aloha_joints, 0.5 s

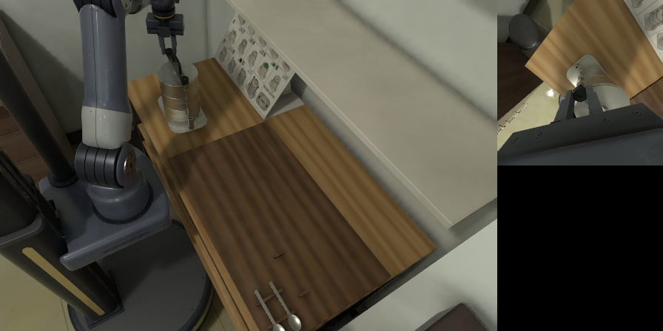R joints -51 36 70 1 73 169, 376 396 212, -1 1 -100, 88 -48 -1, 25. Torso joints 453. Base. Camera 69 -564 907, 35 48 -80, 86 -51 7
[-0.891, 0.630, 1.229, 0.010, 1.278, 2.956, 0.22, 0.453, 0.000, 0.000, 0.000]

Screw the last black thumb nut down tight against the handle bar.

[-0.892, 0.630, 1.226, 0.011, 1.283, 2.831, 0.36, 0.454, 0.000, 0.000, 0.000]
